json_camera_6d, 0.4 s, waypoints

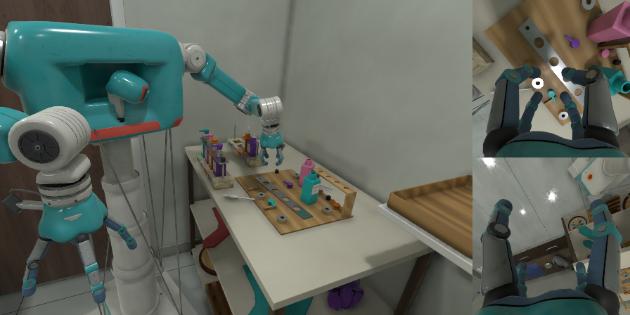R -241 170 409, -4 92 40, 75 -23 61, 126, tips 0 -73 123, 72 0 123, 0 72 123, -72 0 123. L 136 6 965, 12 78 61, 81 -43 39, 44, tips 0 29 123, 29 0 123, 0 -29 123, -29 0 123. Base. Camera 542, 4 -92 -40
{"right": {"position": [-0.241, 0.170, 0.409], "rotation": [-0.655, -0.324, 0.682, 0.754, -0.231, 0.615], "gripper": 0.126, "thumb": [0.000, -0.073, 0.123], "index": [0.072, 0.000, 0.123], "middle": [0.000, 0.072, 0.123], "ring": [-0.072, 0.000, 0.123]}, "left": {"position": [0.136, 0.006, 0.965], "rotation": [-0.569, -0.450, 0.689, 0.813, -0.432, 0.390], "gripper": 0.044, "thumb": [0.000, 0.029, 0.123], "index": [0.029, 0.000, 0.123], "middle": [0.000, -0.029, 0.123], "ring": [-0.029, 0.000, 0.123]}, "base": [0.000, 0.000, 0.000]}

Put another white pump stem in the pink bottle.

{"right": {"position": [-0.241, 0.171, 0.409], "rotation": [-0.656, -0.325, 0.682, 0.754, -0.231, 0.615], "gripper": 0.126, "thumb": [0.000, -0.073, 0.123], "index": [0.072, 0.000, 0.123], "middle": [0.000, 0.072, 0.123], "ring": [-0.072, 0.000, 0.123]}, "left": {"position": [0.075, 0.067, 0.946], "rotation": [-0.561, -0.511, 0.651, 0.827, -0.361, 0.430], "gripper": 0.044, "thumb": [0.000, 0.029, 0.123], "index": [0.029, 0.000, 0.123], "middle": [0.000, -0.029, 0.123], "ring": [-0.029, 0.000, 0.123]}, "base": [0.000, 0.000, 0.000]}
